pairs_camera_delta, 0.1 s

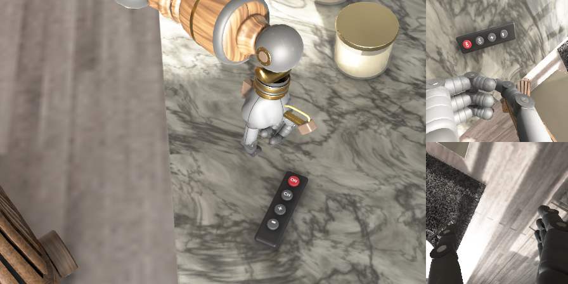R -638 589 862, 4 57 82, 81 -51 31, 126, tips 0 -75 145, 23 74 147, 0 74 147, -23 74 147. L 81 10 1293, -10 68 73, -69 48 -55, 0, tips 0 0 145, 23 -11 109, 0 -12 108, -23 -11 109. Camera 1232, -4 -56 -82

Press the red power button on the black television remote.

R: position x=+0 y=+0 z=+0 | L: position x=+39 y=+19 z=+26 rotation rx=-2.0 ry=-2.4 rz=-1.3 thumb thumb_x=+0 thumb_y=+0 thumb_z=+0 index index_x=+0 index_y=+0 index_z=+0 middle middle_x=+0 middle_y=-1 middle_z=+1 ring ring_x=+0 ring_y=+0 ring_z=+0
